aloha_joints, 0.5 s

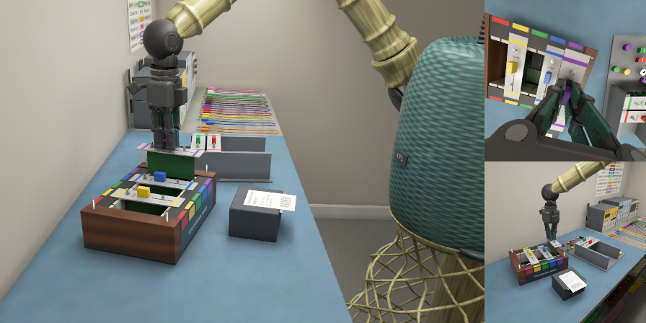R joints 141 3 26 92 -22 -56 51, 779 -29 180, -1 0 -100, -33 -94 0, 11. Torso joints 573. Base. Camera 708 902 511, -11 -92 -38, -99 10 4
[2.469, 0.060, 0.450, 1.601, -0.384, -0.976, 0.895, 0.10, 0.573, 0.000, 0.000, 0.000]

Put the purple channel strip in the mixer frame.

[2.432, 0.045, 0.431, 1.620, -0.390, -0.913, 0.899, 0.00, 0.573, 0.000, 0.000, 0.000]
